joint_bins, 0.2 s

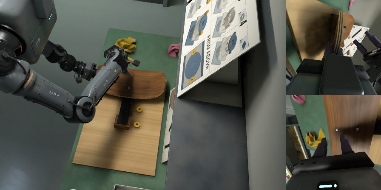R joints 36 -2 -80 79 -42 -50 -55, 342 221 159, 20 43 -88, 10 -91 -41, 44. L joints -49 -10 3 95 -7 21 80, 238 200 76, 92 0 -38, 38 0 92, 13. Torso joints 689. Base. Camera 516 -752 1349, -5 57 -82, 99 15 5

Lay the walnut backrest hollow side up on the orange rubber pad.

128 128 128 128 128 128 128 118 129 129 128 127 128 127 127 0 128 128 128 128
